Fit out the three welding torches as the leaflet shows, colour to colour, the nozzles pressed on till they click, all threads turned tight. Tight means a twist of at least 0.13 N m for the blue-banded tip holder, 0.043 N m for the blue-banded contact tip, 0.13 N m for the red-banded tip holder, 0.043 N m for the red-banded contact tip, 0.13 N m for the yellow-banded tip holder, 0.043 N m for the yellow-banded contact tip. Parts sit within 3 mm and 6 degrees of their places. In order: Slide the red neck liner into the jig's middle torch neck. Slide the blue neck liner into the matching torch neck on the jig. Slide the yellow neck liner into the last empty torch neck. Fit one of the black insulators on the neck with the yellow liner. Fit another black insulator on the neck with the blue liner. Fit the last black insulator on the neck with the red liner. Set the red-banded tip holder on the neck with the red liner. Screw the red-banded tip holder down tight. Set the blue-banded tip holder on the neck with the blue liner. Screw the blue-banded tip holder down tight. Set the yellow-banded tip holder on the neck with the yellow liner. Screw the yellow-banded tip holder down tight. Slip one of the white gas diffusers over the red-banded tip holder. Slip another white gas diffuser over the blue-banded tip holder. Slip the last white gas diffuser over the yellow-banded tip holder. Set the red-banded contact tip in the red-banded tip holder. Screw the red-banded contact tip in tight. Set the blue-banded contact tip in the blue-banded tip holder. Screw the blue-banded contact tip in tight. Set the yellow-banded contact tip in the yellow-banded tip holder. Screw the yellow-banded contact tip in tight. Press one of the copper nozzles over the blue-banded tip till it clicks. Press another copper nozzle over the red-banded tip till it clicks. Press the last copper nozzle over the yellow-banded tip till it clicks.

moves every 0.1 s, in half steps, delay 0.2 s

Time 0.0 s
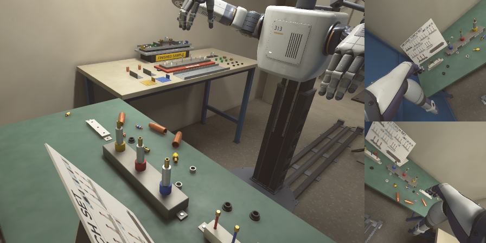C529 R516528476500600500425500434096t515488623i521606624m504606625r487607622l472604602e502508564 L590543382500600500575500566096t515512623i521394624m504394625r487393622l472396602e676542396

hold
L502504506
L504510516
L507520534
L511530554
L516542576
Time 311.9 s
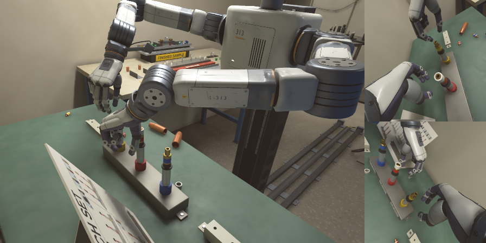C529 R451583420500600500468500405030t515524624i524569625m506569625r490540566l479539559e450521525 L468595378500600502591501459030t515476624i524431626m506431625r490459566l479461559e569537358

L461570455498490502500
L473550471498494502500
L486532484
L494518494
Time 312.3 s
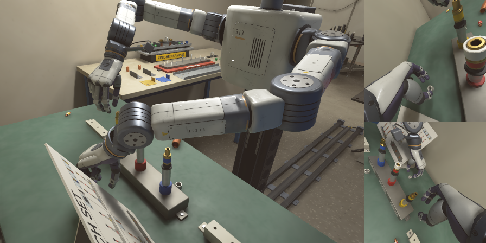C529 R451583420500600500468500405030t515524624i524569625m506569625r490540566l479539559e450521525 L458611367501600501594500467030t515476624i524431626m506431625r490459566l479461559e559548366

hold
hold
hold
hold
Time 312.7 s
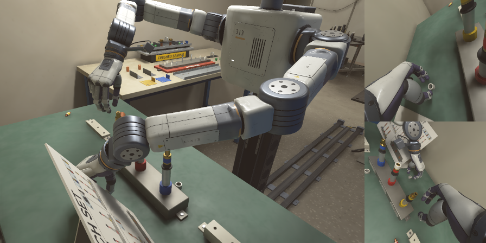C529 R451583420500600500468500405030t515524624i524569625m506569625r490540566l479539559e450521525 L456616364500600500595500467030t515476624i524431626m506431625r490459566l479461559e556551369

hold
L500504500500498500500
L500512500
L500520502
L500524502
L500522500
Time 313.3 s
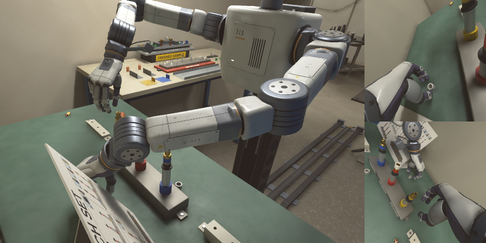C529 R451583420500600500468500405030t515524624i524569625m506569625r490540566l479539559e450521525 L456617364500600500595500468030t515476624i524431626m506431625r490459566l479461559e556552369

L500516500e494502504
hold
hold
hold
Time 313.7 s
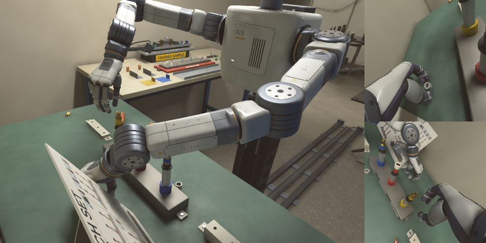C529 R451583420500600500468500405030t515524624i524569625m506569625r490540566l479539559e450521525 L456621365500600500595500468030t515476624i524431626m506431625r490459566l479461559e555554370

Lt500495500i500506500m501505500
hold
Lt500495500i500506500m500505500
Lt500495500i500506500m500505500
Li500506500m500505500
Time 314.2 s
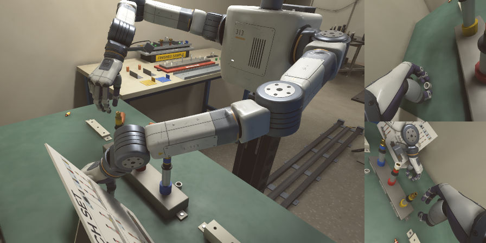C529 R451583420500600500468500405030t515524624i524569625m506569625r490540566l479539559e450521525 L456622365500600500595500468023t515472624i524435626m507434625r490459566l479461559e555553370

Lt500496500i500506500m500505500
Lt501500500i500501500m500503500
Lt501495499i499503499m500501499
L500502500t501490497i499504498m500503498r500500498l500500498
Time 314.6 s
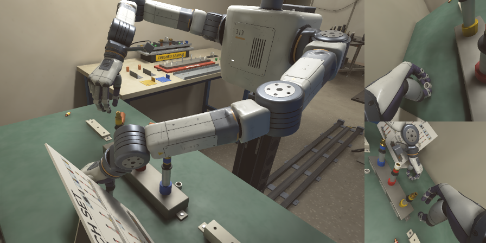C529 R451583420500600500468500405030t515524624i524569625m506569625r490540566l479539559e450521525 L456621365500600500595500468014t515469625i524441626m507439626r490459566l479461559e555553370

Lt501486496i499506498m500504498r500500497l501500497
Lt501488496
Lt501488497i499506498m499506498r500500497l501499497
Lr500500497
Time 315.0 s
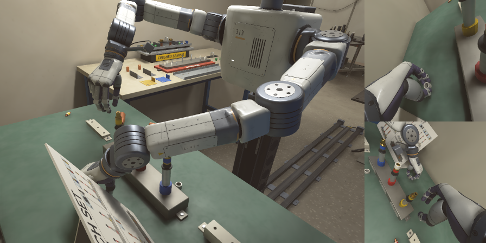C529 R451583420500600500468500405030t515524624i524569625m506569625r490540566l479539559e450521525 L456622365500600500595500468012t515468624i524441626m507440625r490459564l479461558e555554370

Li498507498l500500498
Lr500500497l500500498
L500496500
L500490500i499506498r500499497l500499498
